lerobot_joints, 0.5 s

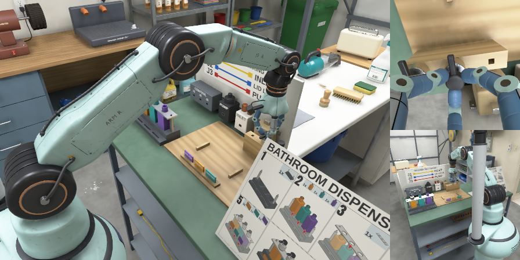R joints 19 48 59 1 69 -57, 610 -210 130, 0 0 -100, 79 61 0, 18, tips 0 -17 146, 15 9 146, -15 8 145. Torso joints 319. Base. Camera -121 -491 679, 63 51 -59, 63 -78 1
{"j1.pos": 19.1, "j2.pos": 47.7, "j3.pos": 59.4, "j4.pos": 1.5, "j5.pos": 69.2, "j6.pos": -57.0, "grip.pos": 13, "thumb_x.pos": 0.0, "thumb_y.pos": -17.3, "thumb_z.pos": 145.8, "index_x.pos": 14.8, "index_y.pos": 8.6, "index_z.pos": 145.9, "middle_x.pos": -14.8, "middle_y.pos": 8.2, "middle_z.pos": 145.3, "t1.pos": 319.3, "forward.pos": 0.0, "left.pos": 0.0, "turn_left.pos": 0.0}

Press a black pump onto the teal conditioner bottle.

{"j1.pos": 19.2, "j2.pos": 45.6, "j3.pos": 55.4, "j4.pos": 1.4, "j5.pos": 75.4, "j6.pos": -56.9, "grip.pos": 2, "thumb_x.pos": 0.0, "thumb_y.pos": -0.3, "thumb_z.pos": 136.8, "index_x.pos": -7.5, "index_y.pos": -4.5, "index_z.pos": 130.7, "middle_x.pos": 7.4, "middle_y.pos": -3.9, "middle_z.pos": 131.0, "t1.pos": 319.4, "forward.pos": 0.0, "left.pos": -0.2, "turn_left.pos": 0.0}
